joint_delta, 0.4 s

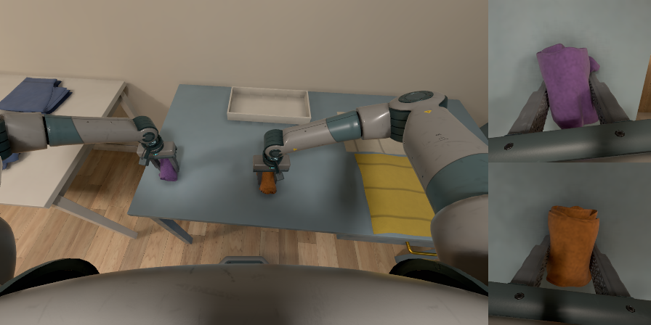R joints 72 25 -114 103 -115 64 -94, 497 -96 834, 0 0 -100, -2 100 0, 53. L joints 73 48 -112 95 73 -58 59, 554 326 834, 0 0 -100, -8 100 0, 55. Torso joints 871. Base. Head 0 58. Camera 125 1 1581, 53 0 -85, 0 -100 0

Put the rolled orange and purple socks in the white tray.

R500502500500501500499485 L500494499501496494509485 B500500500 E501500
